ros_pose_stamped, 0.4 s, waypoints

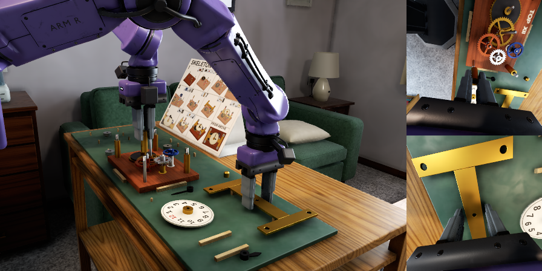R 580 -316 825, 0 0 -100, -100 0 0, 44. L 405 -110 944, 0 0 -100, 100 0 0, 14. Base. Camera 109 -820 1179, 52 80 -30, 84 -54 3
right_pose: {position: {x: 0.5800, y: -0.3161, z: 0.8251}, orientation: {x: 0.708, y: -0.706, z: 0.001, w: 0.001}}
right_gripper: {position: 0.0441}
left_pose: {position: {x: 0.4047, y: -0.1100, z: 0.9436}, orientation: {x: -0.708, y: -0.706, z: -0.002, w: 0.001}}
left_gripper: {position: 0.0145}
base: {forward: 0.0000, left: 0.0000, turn_left: 0.000}

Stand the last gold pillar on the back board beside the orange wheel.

right_pose: {position: {x: 0.5799, y: -0.3157, z: 0.8252}, orientation: {x: 0.708, y: -0.706, z: 0.001, w: 0.001}}
left_pose: {position: {x: 0.4032, y: -0.1133, z: 0.9397}, orientation: {x: -0.706, y: -0.708, z: 0.001, w: 0.000}}
left_gripper: {position: 0.0002}
